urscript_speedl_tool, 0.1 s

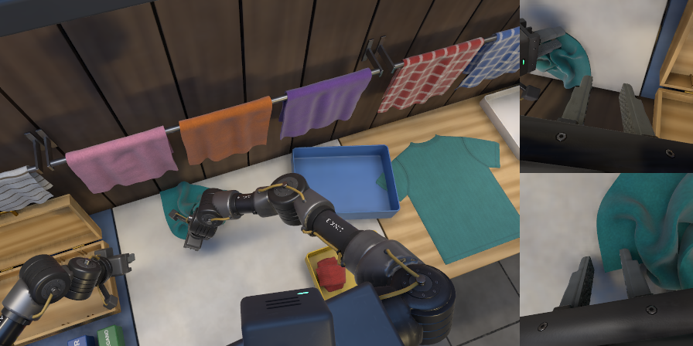R -222 1253 340, -33 94 6, 19 1 98, 32. L -371 1073 228, 12 91 40, -98 18 -11, 33. Camera 1284, 0 91 42, 100 0 0

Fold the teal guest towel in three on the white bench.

speedl(in_tool([-0.012, 0.000, 0.034, 0.00, 0.00, 0.00]), a=5) # right
rq_move(180) # right
speedl(in_tool([0.000, 0.000, 0.000, 0.00, 0.00, 0.00]), a=5) # left
rq_move(177) # left
